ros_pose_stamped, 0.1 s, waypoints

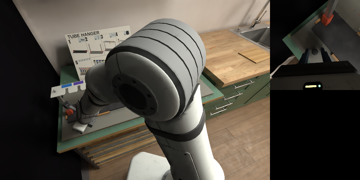R 204 493 33, 2 42 -90, 100 -4 1, 41. Base. Head 14 49. Camera -1 169 623, 64 16 -75, 24 -97 0
pose: {position: {x: 0.2042, y: 0.4926, z: 0.0326}, orientation: {x: -0.705, y: -0.675, z: -0.160, w: 0.149}}
gripper: {position: 0.0407}
base: {forward: 0.0000, left: 0.0000, turn_left: 0.000}
head: {pan: 0.247, tilt: 0.855}

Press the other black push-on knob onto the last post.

pose: {position: {x: 0.2041, y: 0.4923, z: 0.0330}, orientation: {x: -0.705, y: -0.675, z: -0.160, w: 0.149}}
gripper: {position: 0.0007}
base: {forward: -0.0002, left: 0.0000, turn_left: 0.000}
head: {pan: 0.242, tilt: 0.855}
